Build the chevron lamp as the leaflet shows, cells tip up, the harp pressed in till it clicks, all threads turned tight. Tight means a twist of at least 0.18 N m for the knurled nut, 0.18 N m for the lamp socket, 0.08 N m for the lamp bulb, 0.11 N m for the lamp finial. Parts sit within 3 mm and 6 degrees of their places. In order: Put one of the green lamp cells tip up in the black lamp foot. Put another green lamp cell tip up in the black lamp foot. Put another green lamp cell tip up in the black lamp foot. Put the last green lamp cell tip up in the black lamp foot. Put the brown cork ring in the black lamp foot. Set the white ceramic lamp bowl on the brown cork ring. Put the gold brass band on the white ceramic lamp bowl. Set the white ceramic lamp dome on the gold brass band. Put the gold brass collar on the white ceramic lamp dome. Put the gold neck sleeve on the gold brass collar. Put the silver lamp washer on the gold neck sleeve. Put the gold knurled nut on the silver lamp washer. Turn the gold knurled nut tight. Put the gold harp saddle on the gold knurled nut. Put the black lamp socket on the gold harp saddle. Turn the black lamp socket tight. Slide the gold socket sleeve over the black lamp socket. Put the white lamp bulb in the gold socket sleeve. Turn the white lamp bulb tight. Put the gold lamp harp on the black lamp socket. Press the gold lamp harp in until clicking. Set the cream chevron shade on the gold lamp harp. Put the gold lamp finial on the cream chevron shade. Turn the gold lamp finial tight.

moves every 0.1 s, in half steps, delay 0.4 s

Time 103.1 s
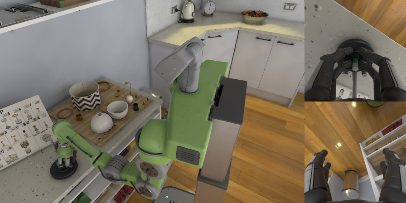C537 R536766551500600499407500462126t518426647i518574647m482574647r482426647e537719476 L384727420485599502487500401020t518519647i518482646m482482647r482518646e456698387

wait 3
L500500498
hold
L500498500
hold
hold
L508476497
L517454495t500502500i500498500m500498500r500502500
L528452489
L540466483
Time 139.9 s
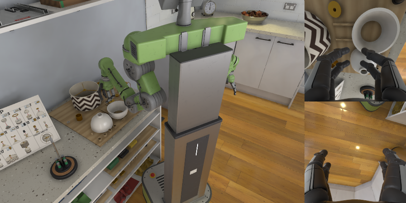C537 R633731582500600500406500534126t518426647i518574647m482574647r482426647e584685526 L424708527488599498581509442026t518521647i518479647m482479647r482521647e477676475

hold
L508504513502516498500
L515508528501532496500
L514510530499538496500e496496509
L509508527499536496500e495492507
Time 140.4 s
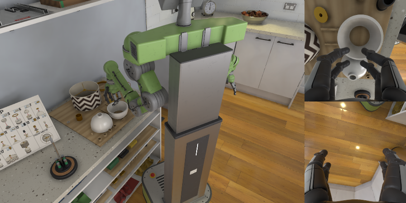C537 R633731582500600500406500534126t518426647i518574647m482574647r482426647e584686526 L429709526491600498581506442026t518521647i518479647m482479647r482521647e479677472

L507508527501542496500
L508510531501550496500
L506510531501550496500
L501508530499544496500
L499510529499540496500
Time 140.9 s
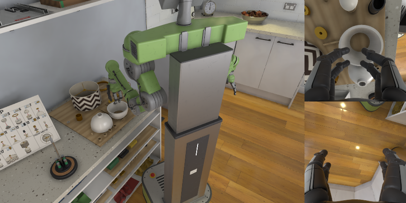C537 R633732582499600499406500534126t518426647i518574647m482574647r482426647e584685526 L432712534495600500558503419026t518521647i518479647m482479647r482521647e477676475

L499510529499538496500
L501510528499534496500
L500508524500526498500
L501506514500514498500
L498502502502506500500
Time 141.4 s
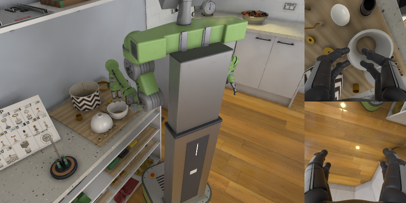C537 R633732582500600500406500534126t518426647i518574647m482574647r482426647e584685526 L433715542499600500522501402026t518521647i518479647m482479647r482521647e474676481

hold
hold
hold
hold
L500510500
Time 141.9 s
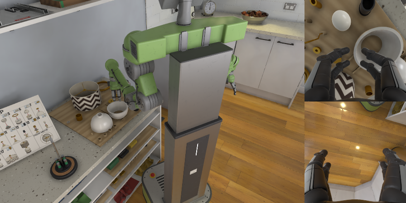C537 R633732582500600500406500534126t518426647i518574647m482574647r482426647e584685526 L433716546500600500509500400026t518521647i518479647m482479647r482521647e472676483

L500520500498500500500
L502528500
L502532498500500500500
L500532498
L500528498
L500516498
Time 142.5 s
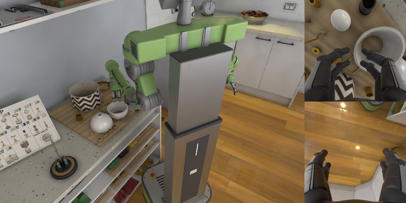C537 R633732582500600500406500534126t518426647i518574647m482574647r482426647e584685526 L433719546500600499509499400026t518521647i518479647m482479647r482521647e472678484

L500504498
hold
Lt500497500i500503500m500503500r500497500
Lt500494500i500505500m500505500r500495500
Lm500505500r500495500
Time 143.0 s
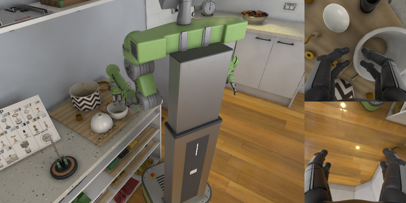C537 R633732582500600500406500534126t518426647i518574647m482574647r482426647e584685526 L433726546500600500509500400026t518521647i518479647m482479647r482521647e473681483

Lt500494500i500505500m500506500r500495500
Lt500495500i500505500m500506500r500495500
Lt500495500i500505500m500506500r500495500
Lt500499500i500505500m500506500r500495500
Li500505500m500506500r500499500
L500500498i500505500m500506500
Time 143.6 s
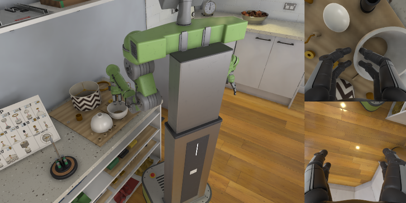C537 R633732582500600500406500534126t518426647i518574647m482574647r482426647e584685526 L433726546500600500509500400013t518514647i518485647m482485647r482515647e473681483

Li500505500m500501499
Lt500494498i500507497m500509496r500491497
Lt500481491i500523487m500525485r500473486
Lt500471483i500535474m500538473r500460474
Lt500469480i500539469m500542467r500458468
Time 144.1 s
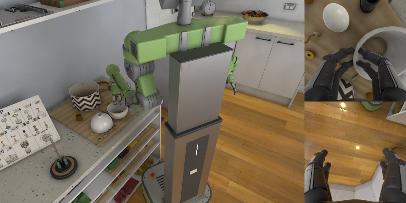C537 R633732582500600500406500534126t518426647i518574647m482574647r482426647e584685526 L433726546500600500509500400004t518513647i518493647m482492647r482513647e473681483

Lt501471481m500542468r500459470
hold
Lt501472482
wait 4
L500496498
hold
hold
hold
L500484500484500499500
L497468505469500497500
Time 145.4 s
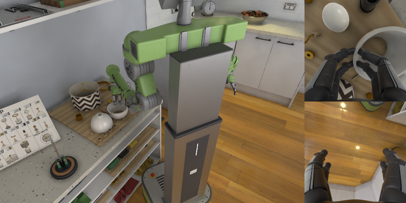C537 R633732582500600500406500534126t518426647i518574647m482574647r482426647e584685526 L433726546500600500509500400000t518509646i518494645m482494646r482509646e473681483

L486456511467500496500
L470448512473500497500i500537472m500540469
L441430513484500499500t500470481m500539471r500458469
L414420509
Re500502500 L399422494e447416532
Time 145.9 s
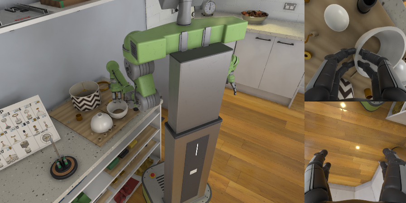C537 R633732582500600500406500535126t518426647i518574647m482574647r482426647e584685526 L432721547502599483509483402000t518510646i518495645m482495645r482511647e469672491

L400432473500502500500
L414448463
L434466459498504500500
L447474455
L451476452t501470481i500536473r500457468
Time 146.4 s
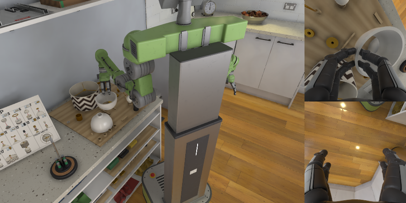C537 R633731582500600500406500534126t518426647i518574647m482574647r482426647e584685526 L410703547503597477508477403000t518510646i518495645m482495645r482511647e456653501

L453478452498502502500
L456480449
L458480445498504500500
L456478439e481496483
L454478437498504500500e481498483
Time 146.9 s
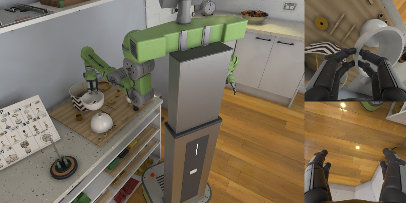C537 R633731582500600500406500534126t518426647i518574647m482574647r482426647e584685526 L395696535502597477506477403000t518510646i518495645m482495645r482511647e450648498

L456480435
L460478438498504500500
L465478439
L460468424498504500500e482490477
L452460405496506501500e477490472
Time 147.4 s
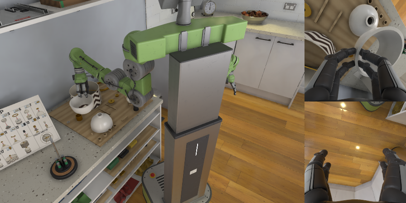C537 R633731582500600500406500535126t518426647i518574647m482574647r482426647e584686526 L383691520501597477503477403000t518510646i518495645m482495645r482511647e446646493

L452458401e476486470
L460464412498504500500i500536474m500538472r500457467
L469470428498504500500
L476474443
L480476447496504501500
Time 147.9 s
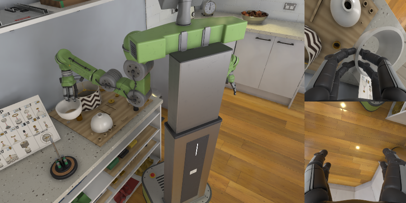C537 R633731582500600500406500534126t518426647i518574647m482574647r482426647e584686526 L372684499500597477499477403000t518510646i518495645m482495645r482511647e441644486

L480476443
L480474434498504502500
L481472426
L481466404498504500500
L479462386498506500500e478490459
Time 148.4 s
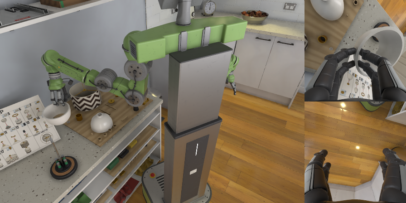C537 R633731582500600500406500534126t518426647i518574647m482574647r482426647e584686526 L364678482500597477496477403000t518510646i518495645m482495645r482511647e436640480

Re500496498 L479462386e474496458
L484466399498504500500e475492462
L488472421e483486471
L494480434496502501500t501470480i500535475m500538473r500457466e489490475
L500478423496502503500e495490470
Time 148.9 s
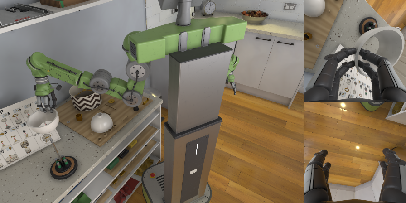C537 R633731582500600500406500535126t518426647i518574647m482574647r482426647e584686526 L359670457499597478492478403000t518510646i518495645m482495645r482511647e431637470

L505474402496504503500e495488460
L506472387e492486453
Re500502500 L508474387498504500500e493482450
L507480405e493486459
L506484430e492492469
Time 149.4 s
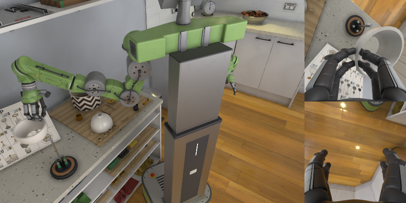C537 R633731582500600500406500534126t518426647i518574647m482574647r482426647e584685526 L356665435498597477490477403000t518510646i518495645m482495645r482511647e428633461

L505486448e494494477
L505486459e497494482
L506490475e498498490
Le500502498
hold
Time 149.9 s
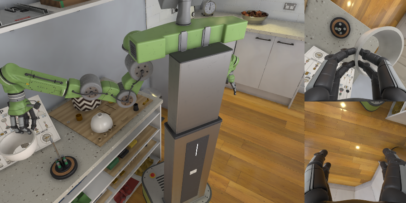C537 R633731582500600500406500535126t518426647i518574647m482574647r482426647e584685526 L357661412498597478488477403000t518510646i518495645m482495645r482511647e426630450

hold
L502494502496502501500
Lt501469480m500537474r500456465
B502497500
B506489500
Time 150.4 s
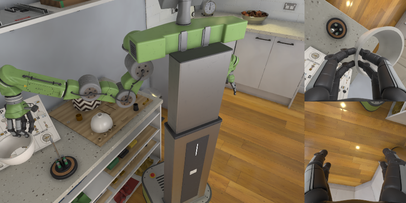C537 R633731582500600500406500534126t518426647i518574647m482574647r482426647e584685526 L358660409498597477488477403000t518510646i518495645m482495645r482511647e425630448

B513478500
B520467500
B525457500
B529449500
B532445500
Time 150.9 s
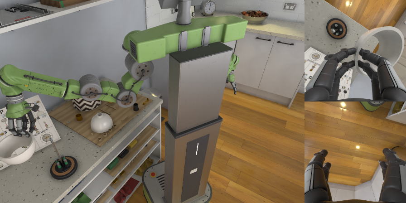C537 R635730585500600500406500534126t518426647i518574647m482574647r482426647e587685530 L360661411498597477487477404000t518510646i518495645m482495645r482510647e429630453

B533445500
B531447500
B528451501
Li500535476m500537475r500456464 B525458501
B519468500
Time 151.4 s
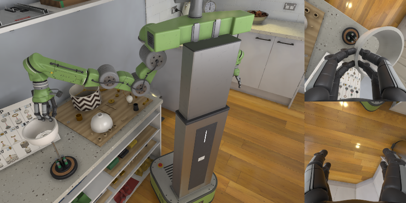C537 R654732611499600500406500535126t518426647i518574647m482574647r482426647e604685555 L378659438497597476487476404000t518510646i518495645m482495645r482510647e446630478

B513479500
B506490500
hold
hold
hold
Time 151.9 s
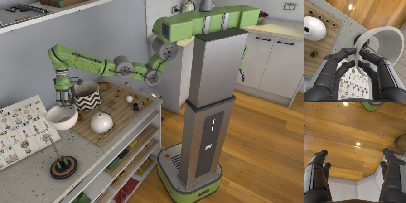C537 R667732630499600499406500534126t518426647i518574647m482574647r482426647e617685574 L392659458497597476487476404000t518510646i518495645m482495645r482510647e459630496

hold
hold
hold
hold
hold
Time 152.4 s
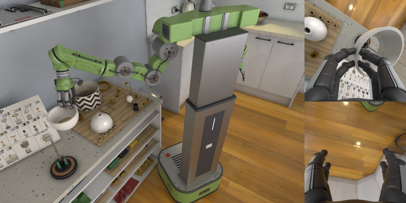C537 R666731630500600500406500534126t518426647i518574647m482574647r482426647e617685574 L391660456498597477487476404000t518510646i518495645m482495645r482510647e459630497

hold
hold
L497492482498516500500
L491490463498532500500
L490490453498542502500t500469479i500534477r500456463
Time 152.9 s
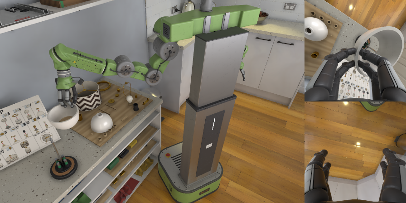C537 R666731630500600500406500534126t518426647i518574647m482574647r482426647e617685574 L391660457498597476487476404000t518510646i518495645m482495645r482510647e459630497

L490494453498546502500
L487496451498548502500
L487500450498544502500
L486500446498532502500
L484506446498518502500
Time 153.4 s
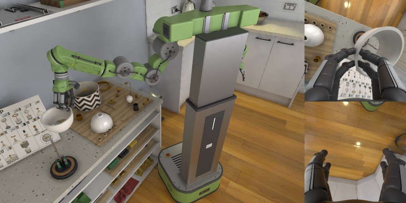C537 R666731630500600500406500534126t518426647i518574647m482574647r482426647e617685574 L388659448491597478462476411000t518510646i518495645m482494645r482510646e458629492

L489534461
L497566482496502503500
L501586496
L502592502
L502594502
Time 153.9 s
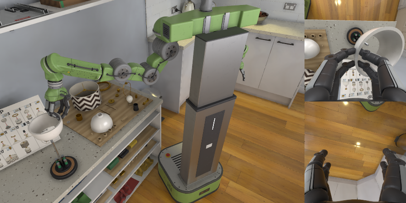C537 R666731630500600500406500534126t518426647i518574647m482574647r482426647e617685574 L384663436486597482441477422000t518510646i518495645m482494645r482510646e455628483

L502594502t501469479m500537476r500456462
L502590500
L504586501
L504570501
L502550502
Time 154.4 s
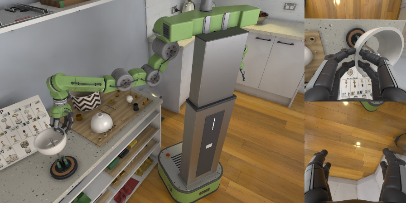C537 R666731630500600500406500534126t518426647i518574647m482574647r482426647e617685574 L384688435486597481441476423000t518510646i518495645m482494646r482510646e457644485

L502524502
hold
hold
L502494500
L502498500
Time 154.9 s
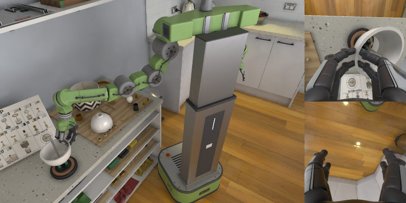C537 R666731630500600500406500534126t518426647i518574647m482574647r482426647e617685574 L384705435486597481441476423000t518510646i518495645m482494646r482510646e459653486

L502514502499500504500
L502532502497500507500
L502544502
L500544502497500505500
L502542502i499534478
L502536502
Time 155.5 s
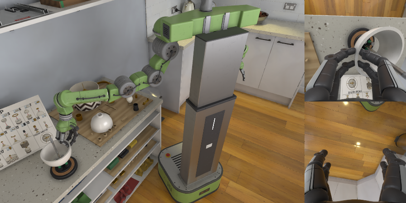C537 R666731630500600500406500534126t518426647i518574647m482574647r482426647e617685574 L384707435485597481442475423000t518510646i518495645m482494646r482510646e460656486

L502524500
L502516502
L502510502
L502512502500500500500t501475486i500526485m500529484r500463474
Lt500491496i500510496m500511496r500486493
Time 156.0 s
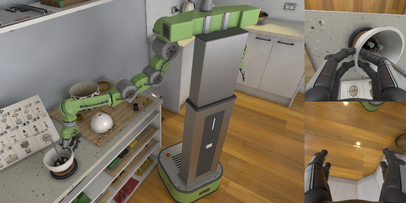C537 R666731630500600500406500534126t518426647i518574647m482574647r482426647e617685574 L384719435483596480442474423000t518510646i518495645m482494646r482510646e461661487

L502500500t500501500i500500501m500500501r500501500
Lt500501500i500499500m500499500r500501500
Lt500501500i500498500m500498500r500501500
Lt500501499i500498499m500498499r500501499
Lt500505499i500492500m500493499r500504499
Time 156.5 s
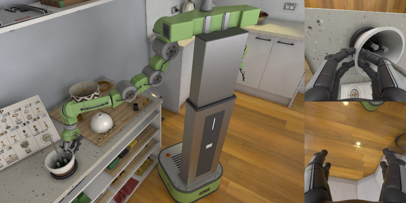C537 R666731630500600500406500534126t518426647i518574647m482574647r482426647e617685574 L384722435483597480442474423001t518511646i518495645m482494646r482511647e461661487

Lt500509500i500486501m500487500r500508500
Lt500507500i500489501m500489500r500506500
Lt500502500i500494501m500494501
hold
L502498500
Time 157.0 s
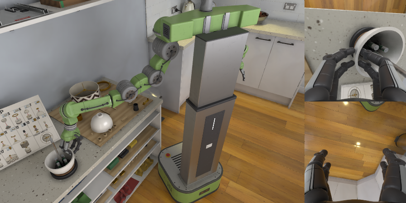C537 R666731630500600500406500534126t518426647i518574647m482574647r482426647e617685574 L384722435483596480442474423011t518516646i518489645m482489646r482515646e461661487

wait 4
L502498502
hold
hold
hold
L507474507
Re500502500 L513450514500502500500e512490510
Re500504500 L514448534500504500500e518494521
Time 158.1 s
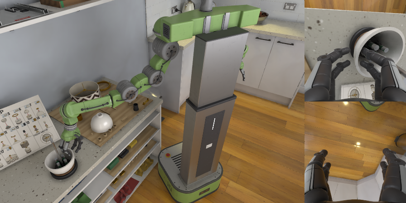C537 R666731630500600500406500534126t518426647i518574647m482574647r482426647e617685574 L384722435483596480442474423024t518520646i518480646m482480647r482520647e461661487

L517462558502506498500t501502500i500498500m500498500r500502500
L520472590502512498500
L522476614502518498500i500498500
L525480628503522495500
L523480630505526495500
